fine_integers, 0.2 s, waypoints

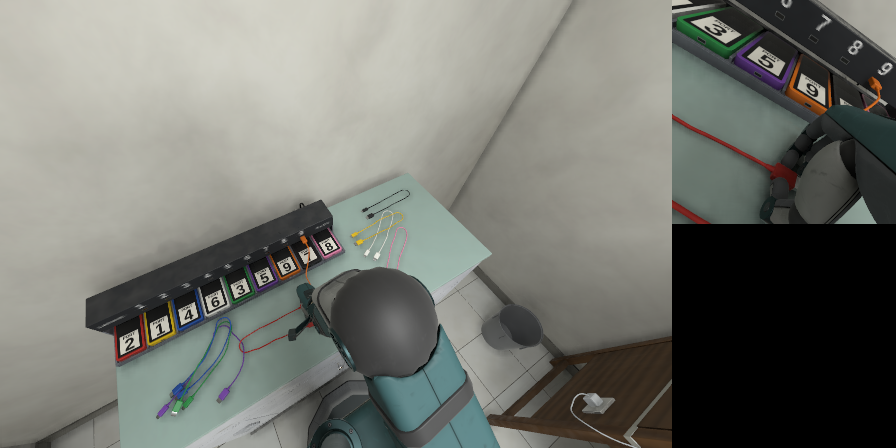R 9 493 -5, -16 3 -99, 16 99 0, 5, tips 17 31 105, 18 59 106, 6 43 70. Base. Head 60 55. Camera -24 235 784, 29 50 -82, 87 -50 0
871,49273,-546,-2405,-29648,-208,517,1737,3090,10510,1842,5867,10589,637,4346,6999,0,0,0,10489,9597

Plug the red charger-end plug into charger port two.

874,49302,-608,-2264,-29705,-224,0,1838,3943,10210,2045,4870,10240,640,4347,6706,-1,0,0,10487,9596
